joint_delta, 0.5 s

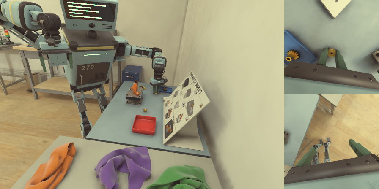R joints 11 135 35 115 133 -81 42, 407 -288 293, 0 0 -100, 0 -100 0, 110. L joints 106 70 -89 111 82 -82 31, 452 373 14, 0 0 -100, -18 -98 0, 24. Torso joints 389. Base. Camera 1234 -396 531, -70 56 -45, 60 80 7

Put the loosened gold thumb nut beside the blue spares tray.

L499500500501499501500519 B500500500
